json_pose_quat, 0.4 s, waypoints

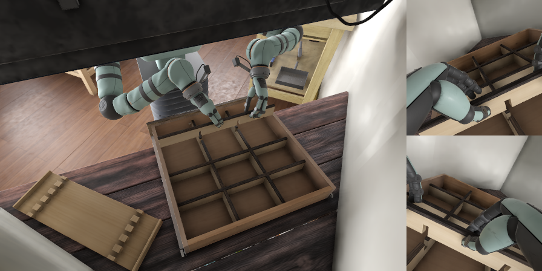R 540 43 937, 16 45 -88, 99 -3 16, 4, tips 12 31 105, 16 47 105, 4 47 105. L 540 153 939, 16 -45 -88, -99 -8 -14, 23, tips 13 -22 105, 18 -57 106, 4 -58 105. Base. Camera 997 -155 1452, -62 19 -76, 33 94 -3
{"right": {"position": [0.540, 0.043, 0.937], "rotation": [0.104, -0.683, -0.688, -0.223], "gripper": 0.004, "thumb": [0.012, 0.031, 0.105], "index": [0.016, 0.047, 0.105], "middle": [0.004, 0.047, 0.105]}, "left": {"position": [0.540, 0.153, 0.939], "rotation": [0.109, 0.701, -0.669, 0.221], "gripper": 0.023, "thumb": [0.013, -0.022, 0.105], "index": [0.018, -0.057, 0.106], "middle": [0.004, -0.058, 0.105]}, "base": [0.000, 0.000, 0.000]}

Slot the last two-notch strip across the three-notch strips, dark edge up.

{"right": {"position": [0.540, 0.042, 0.937], "gripper": 0.000, "thumb": [0.014, 0.052, 0.096], "index": [0.017, 0.034, 0.100], "middle": [0.004, 0.040, 0.102]}, "left": {"position": [0.540, 0.154, 0.935], "rotation": [0.112, 0.699, -0.672, 0.216], "gripper": 0.007, "thumb": [0.012, -0.030, 0.105], "index": [0.018, -0.047, 0.106], "middle": [0.004, -0.048, 0.106]}}
